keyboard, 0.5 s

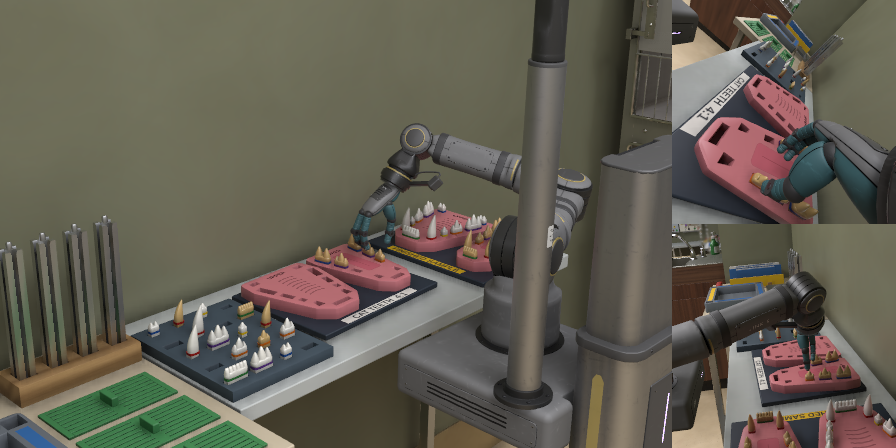R 82 724 1875, 1 100 1, -87 2 -50, 38, tips 12 14 104, 18 65 106, 3 64 105. Base. Camera 1605, 0 34 94, 100 0 0

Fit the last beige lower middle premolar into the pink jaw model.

> a78 r1 s76 e20
